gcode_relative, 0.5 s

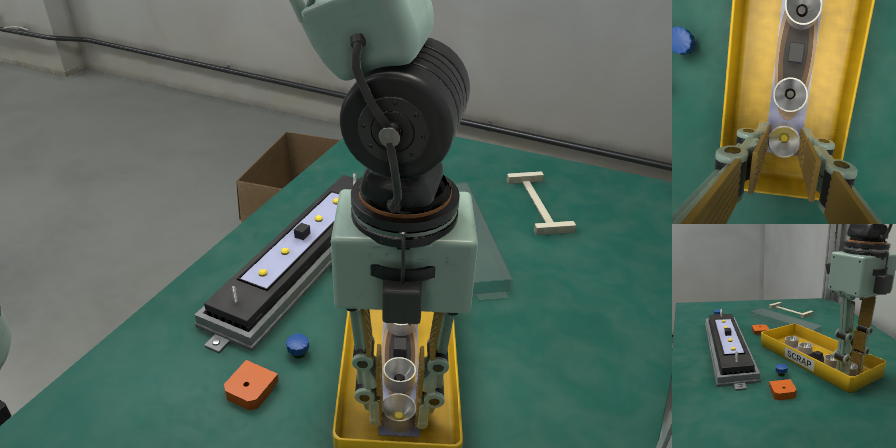R 166 -735 36, 0 0 -100, 40 -92 0, 35. Camera -242 -914 578, 70 42 -57, 49 -87 -4

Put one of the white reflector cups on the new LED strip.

G91 G1 X8.1 Y19.9 Z46.0 A0.1 B0.0 C-1.8 S29.2
